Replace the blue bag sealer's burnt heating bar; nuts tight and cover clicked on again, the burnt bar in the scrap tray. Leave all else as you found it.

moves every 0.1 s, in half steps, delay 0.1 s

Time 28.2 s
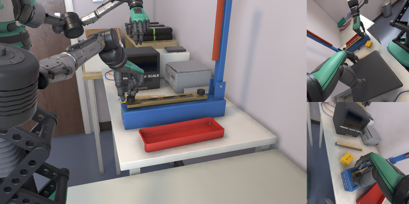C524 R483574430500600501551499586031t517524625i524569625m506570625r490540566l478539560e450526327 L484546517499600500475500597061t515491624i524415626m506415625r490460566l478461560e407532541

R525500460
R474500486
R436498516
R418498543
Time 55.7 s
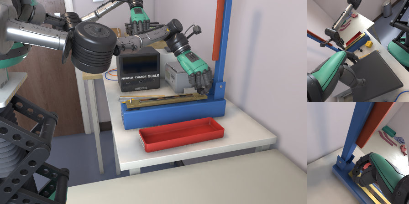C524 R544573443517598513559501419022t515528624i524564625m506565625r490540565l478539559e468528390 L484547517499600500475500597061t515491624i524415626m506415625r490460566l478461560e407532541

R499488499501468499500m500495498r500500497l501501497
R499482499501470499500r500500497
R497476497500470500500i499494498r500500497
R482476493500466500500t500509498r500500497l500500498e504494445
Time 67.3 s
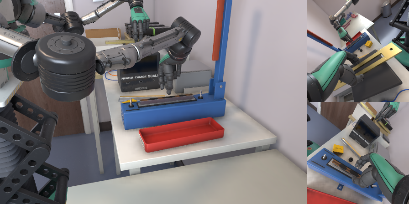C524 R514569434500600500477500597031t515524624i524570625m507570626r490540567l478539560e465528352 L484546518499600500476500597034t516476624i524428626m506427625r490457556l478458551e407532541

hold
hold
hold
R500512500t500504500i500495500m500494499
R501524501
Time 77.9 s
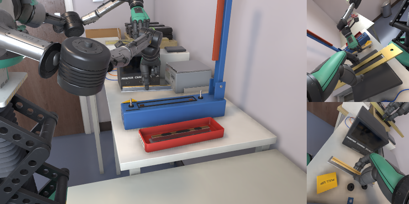C524 R498578465502600495494505600009t515533624i524557625m506558625r490541557l479541552e468531367 L484546518499600500476500597034t515477624i524428626m507428625r489457556l478458551e407532541

R549466425486486500500r500501499
R552494419487486499500
R551508421487488499500 Lt505469490
R543508430489488500500
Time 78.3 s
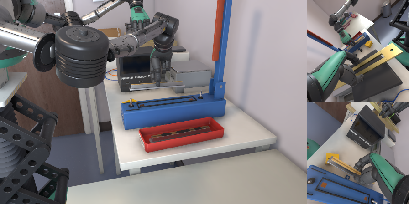C524 R508571449504599485484515598009t515533624i524557625m506558625r490542556l478541551e469526362 L484546519499600500476500597034t515477624i524428626m507428625r489457556l478458551e407532541

R534506446490492499500e501488487
R522504463493494499500e501488490
R511502480
hold
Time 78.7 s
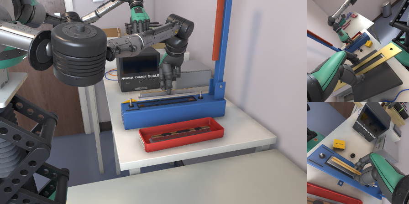C524 R515572436506598479478522595009t515533624i524557625m506558625r490542556l478541551e469524360 L484546518499600500476500597034t517477624i524428626m507428625r489457556l478458551e407532541

hold
hold
R497506503493502496500
R496514504490504493500
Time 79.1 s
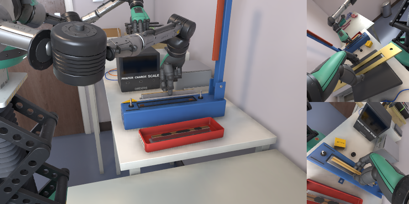C524 R516573435507597477478524595009t515533624i524557625m506558625r490542556l478541551e469524360 L484546518499600500476500597034t517477624i524428626m507428625r489457556l478458551e407532541

R497516503491504494500
R499514501
R499514501500500500500
R497512500
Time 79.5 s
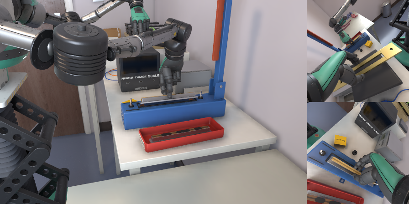C524 R516576436509596473481528594009t515533624i524557625m506558625r490542556l478541551e469524361 L484546519499600500476500597034t517477624i524428626m507428625r489457556l478458551e407532541

R496506499
R492506497
R487506496
R487506496 Lt502469489m499512496
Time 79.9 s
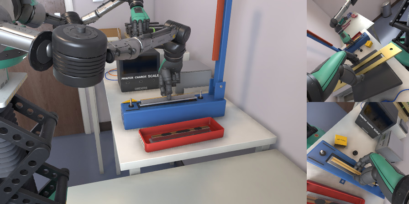C524 R514577436509596474480528594009t515533624i524557625m506558624r490542556l478541551e468525360 L484546518499600500476500597034t517477624i524428626m507428625r489457556l478458551e407532541

R490504499504500501500
R492502503508500503500
R492502503513500504500i499494498m499495498r500501500
R493502504516500504500
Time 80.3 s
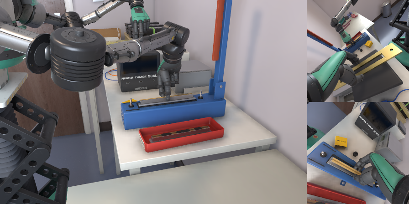C524 R514578436508597479480522595009t514532624i524556625m506557624r490543556l478541551e468526358 L485546518499600500476500597034t516477624i524428626m507428625r489457556l478458551e407532541

R494502503518500507500
R496504501521500507500t505515496m500496499
R499504501520500506500
R500504500516498504500
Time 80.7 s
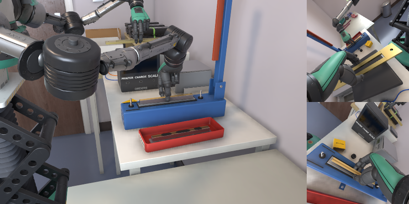C524 R514578436505599491480510598009t514531625i524555625m506557624r490543556l478541551e466529355 L484546518499600500476500597034t516477624i524428626m507428625r489457556l478458551e407532541

R501504499508498503500
R503504497
R503504497501500501500
hold
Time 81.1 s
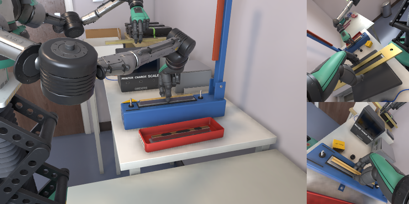C524 R514578436504600496479504598009t515532625i524556625m506557625r490543556l478541551e465530353 L484546518500600500476500597034t516477624i524428626m507428625r489457556l478458551e407532541

hold
R500506500t502512497i499496499m500497499
R500508500t501504499i499498500m500499500
R500506500t500499500i500501500m500501500
Rt500499500
R501504499t500498500i500503500m500502500
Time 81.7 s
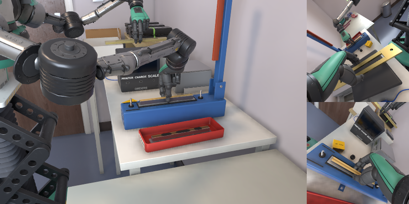C524 R514578436503600497479504598012t515531625i524557625m506558625r490543556l478541551e465530353 L484546518500600500476500597034t516477624i524428626m507428625r489457556l478458551e407532541

R501500499t500498500i500504500m500503500 L501498496
R501486496t500495499i500509500m500506500r500499501l500499501 L507498479
R500470492t500494499i500512500m500509500r500500503l500499504 L515500459
R503464475i500509500m500508500r500498506l500499503 L524500436
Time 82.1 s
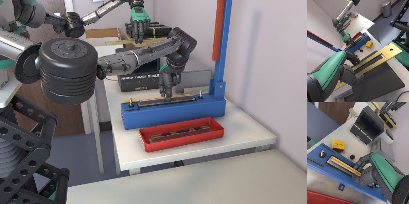C524 R514576435503600497479504598020t515527624i524563625m506563625r490543557l478541552e465530353 L485546516499600500476500597034t516477624i524428626m507428625r489457556l478458551e408532541

R507470453501500501500t500498500r500499503l501499506e493482468 L529502416
R511474429r500497504e487482453 L532502405
R512476411501498501500r500498504e481484448 L535502402
R514480404501498501500l500500502 L535502402
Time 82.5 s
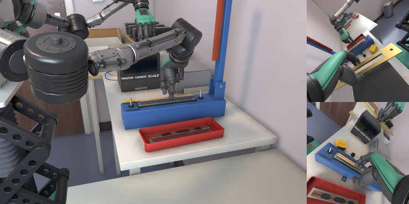C524 R516570424503600497479503598030t515524624i524570625m506569625r490540562l479540558e463527346 L491547498499600500476500597034t516477624i524428626m507428625r489457556l478458551e414534535

R512484402501498501500 L533502404
R511490401501498501500r500501501 L533504404
R514492401501498501500r500501501 L535506405
R514494401 L535522408
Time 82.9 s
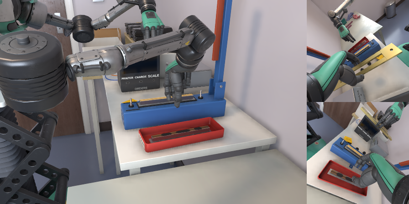C524 R518567400502600499477501597030t515524624i524570625m506569625r490540565l479540559e457524333 L499548474499600500476499597034t516477624i524428626m507428625r489457556l478458551e426534523

R514494401501500501500 L532536411
R512494408501498501500e484484473 L529546414
R509494419501498501500 L529548416
R507494439 L531548418
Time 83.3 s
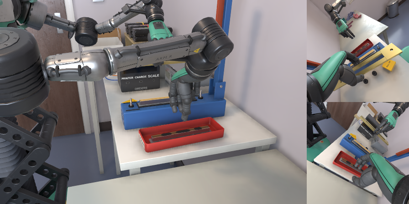C524 R521566380502600501476500597030t515524624i524570625m506569625r490540566l479540559e452521327 L506557455499600500476499597034t516477624i524428626m507428625r489457556l478458551e432536511

R505496458 L531548418499498499500
R504498479 L526544422
R501498493499500501500 L524542433
L518536456
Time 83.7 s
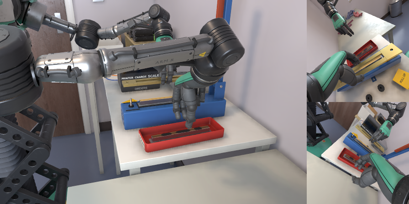C524 R521565374501600501476499597030t515524624i524570625m506569625r490540566l479540559e452521326 L511567438499600500475500597034t516477624i524428626m507428625r489457556l478458551e436537499

L508532477
L501520493
hold
L499498501500500500500
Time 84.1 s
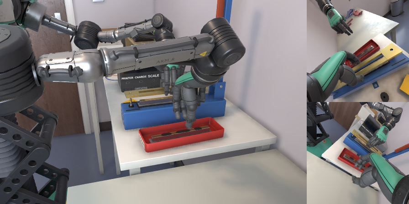C524 R521565374501600500476500597030t515524624i524570625m506569625r490540566l479540559e452521326 L512572435499600500475500597034t516477624i524428626m507428625r489457556l478458551e436538496

hold
hold
L501500499497500500500
L501504499494500500500
L501506499e499500504
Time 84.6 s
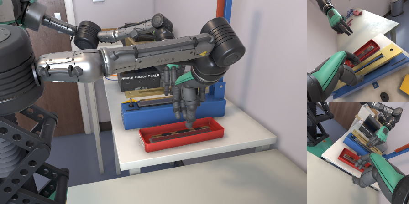C524 R521565374501600500476500597030t515524624i524570625m506569625r490540566l479540559e452521326 L513572434499600499475501597034t516477624i524428626m507428625r489457556l478458551e436538496

L500506500t504469489
L500508500
L499510501
L499510501
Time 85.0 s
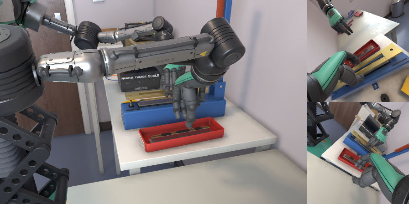C524 R521565374501600500476500597030t515524624i524570625m506569625r490540566l479540559e452521326 L513574434499600498475502597034t516477624i524428626m507428625r489457556l478458551e436538496

L500508500
L500506500
L499504499
hold
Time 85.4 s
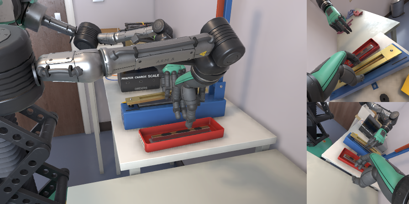C524 R521565374501600500476500597030t515524624i524570625m506569625r490540566l479540559e452521326 L513576434499600498475502597034t516477624i524428626m507428625r489457556l478458551e436539496

hold
L501502501500502500500
L504500501
L501496501500502500500
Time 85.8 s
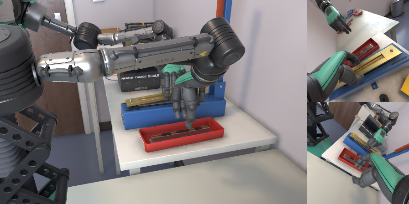C524 R521565374501600500476500597030t515524624i524570625m506569625r490540566l479540559e452521326 L513577434499600498476502597034t516477624i524428626m507428625r489457556l478458551e436539496

L499496504
L496498501
L494498497
L496498496
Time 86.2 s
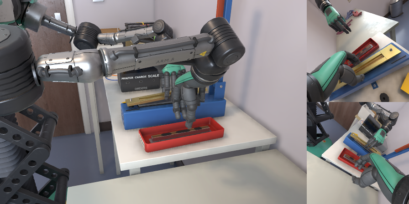C524 R521565374501600500476500597030t515524624i524570625m506569625r490540566l479540559e452521326 L513576435499600498476502597034t517477624i524428626m506428625r489457556l478458551e436539496

L499498493
L501498493
L503498497
L501496501
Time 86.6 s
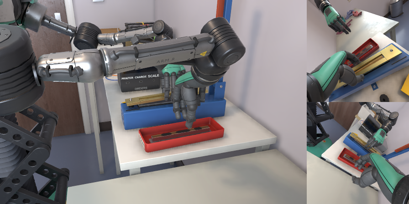C524 R521565374501600500476500597030t515524624i524570625m506569625r490540566l479540559e452521326 L513577434499600498476502597034t516477624i524428626m506428625r489457556l478458551e436539495

L500496503
hold
hold
hold
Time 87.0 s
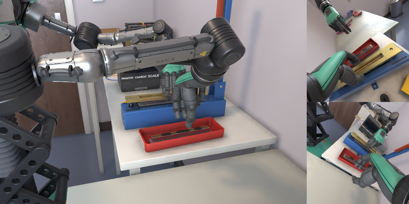C524 R521565374501600500476500597030t515524624i524570625m506569625r490540566l479540559e452521326 L513576434499600498477502597034t516477624i524428626m506428625r489457556l478458551e436539495

L499504501
L499512501
L499516501
L499514499
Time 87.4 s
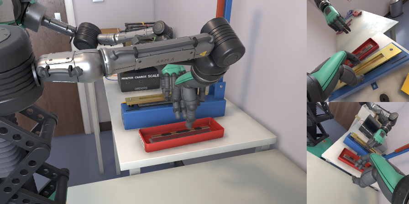C524 R521565374501600500476500597030t515524624i524570625m506569625r490540566l479540559e452521326 L513578434499600498476502597034t516477624i524428626m506428625r489457556l478458551e436540495

L499510499
L500506500
hold
hold
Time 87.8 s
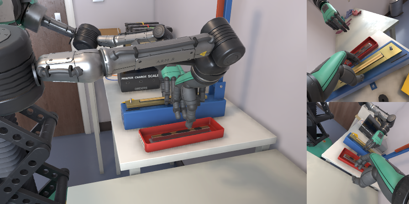C524 R521565374501600500476500597030t515524624i524570625m506569625r490540566l479540559e452521326 L513580434499600498477502597034t516477624i524428626m506428625r489457556l478458551e435540495

hold
R496502521500506500500t500493500i499506500m500507500 L499502501t501484496i499510498m500506498
R490506544500514500500t500491500i499509500m500510500 L499504501t501500500i500501500m500501500
R485506567500522500500 L499502501t500501500i500499500m500499500
R481504582500526500500 Lt500501500i500498500m500498500
